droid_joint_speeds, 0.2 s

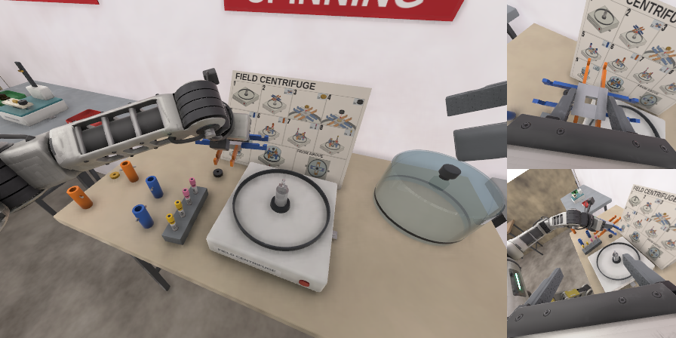R joints 35 66 26 142 -60 86 24, 271 -187 401, 45 71 -54, 77 -62 -16, 110. L joints 74 26 -74 108 -143 84 66, 540 42 203, 70 -12 -71, -16 -99 0, 55. Torso joints 389. Base. Head -1 44. Camera 123 -2 487, 72 -2 -69, -2 -100 0

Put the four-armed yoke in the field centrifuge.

[0.01, 0.01, -0.01, 0.00, 0.00, -0.01, 0.00, 0.00, -0.02, -0.35, -0.10, 0.31, -0.07, 0.26, 0.18, 0.59, 0.000, 0.000, 0.000, 0.00, 0.00, 0.00]
